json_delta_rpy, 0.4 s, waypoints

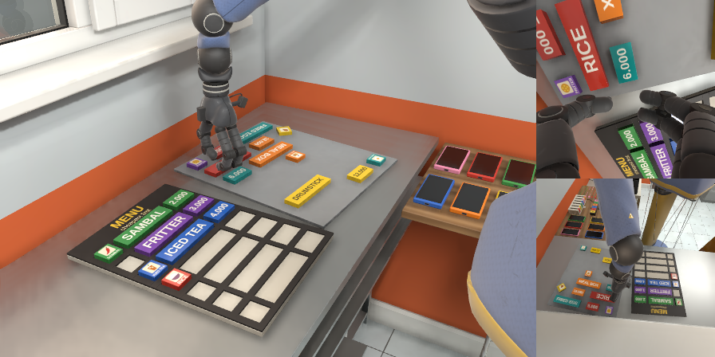R 271 -941 69, 1 1 -100, -32 95 1, 38, tips 0 -31 159, 15 30 160, -15 30 160. Base. Camera 494 177 661, -26 -83 -49, -95 30 0

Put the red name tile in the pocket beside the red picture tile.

{"arm": {"position": {"x": -44.5, "y": -95.4, "z": -19.1}, "rotation": {"roll": -0.9, "pitch": 0.2, "yaw": 17.9}, "thumb": {"thumb_x": 0.0, "thumb_y": -0.4, "thumb_z": 0.0}, "index": {"index_x": 0.0, "index_y": -0.2, "index_z": -0.1}, "middle": {"middle_x": 0.0, "middle_y": -0.5, "middle_z": -0.1}}}
